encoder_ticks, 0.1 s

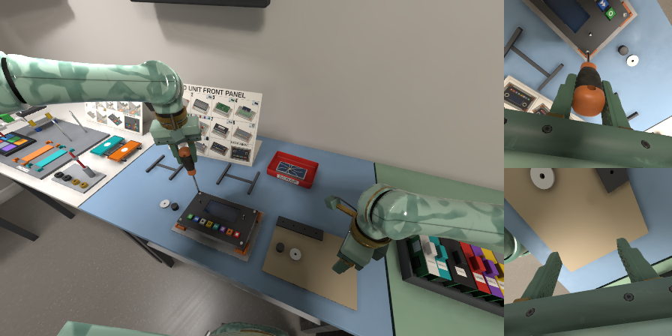R joints 78 55 -96 134 100 -101 56, 318 -207 96, -1 -1 -100, 83 -56 -1, 73. L joints 115 42 -116 97 130 -91 94, 502 233 214, 0 0 -100, -28 96 0, 31. Torso joints 355. Base. Camera 140 8 573, 69 7 -72, 10 -100 0
2938,2678,961,3578,3187,904,2687,73,3358,2523,733,3147,3525,1012,3114,31,355,0,0,2048

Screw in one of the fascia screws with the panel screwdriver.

2938,2679,961,3578,3186,904,2687,73,3395,2512,680,3149,3539,1058,3386,0,356,0,0,2048
